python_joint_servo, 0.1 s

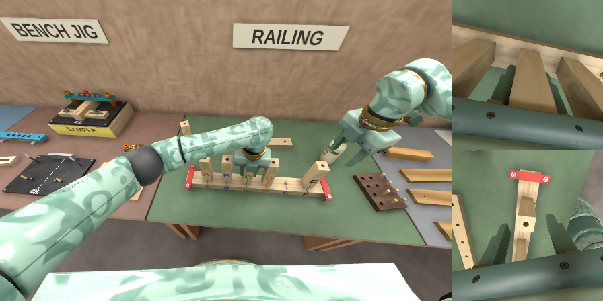R joints 93 73 -89 118 -125 109 86, 389 -347 1056, 0 0 -100, -97 -25 0, 53. L joints 66 -5 -79 74 97 -115 108, 414 -89 921, 0 0 -100, -11 -99 0, 35. Torso joints 388. Base. Head -1 52. Camera 122 -1 1419, 62 -1 -78, -2 -100 0
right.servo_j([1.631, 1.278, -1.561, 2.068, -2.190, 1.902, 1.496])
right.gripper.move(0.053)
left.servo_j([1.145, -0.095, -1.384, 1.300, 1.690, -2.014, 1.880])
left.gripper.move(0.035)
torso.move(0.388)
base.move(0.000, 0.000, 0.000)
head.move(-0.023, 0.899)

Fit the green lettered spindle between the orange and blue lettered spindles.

right.servo_j([1.633, 1.275, -1.561, 2.059, -2.189, 1.904, 1.490])
left.servo_j([1.118, -0.100, -1.394, 1.269, 1.650, -1.984, 1.849])
left.gripper.move(0.000)
torso.move(0.387)
